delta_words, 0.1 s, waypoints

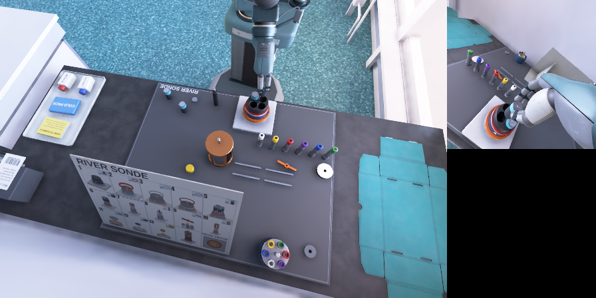R 117 543 429, 11 99 -2, -18 0 -98, 18, tips 15 30 124, 24 63 125, 6 63 124. Base. Camera 732, -2 93 36, 100 2 0

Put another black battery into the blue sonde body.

R right 5 down 5 away 1 cw 1 close 15t501514496i499491497m500495498 B501500500
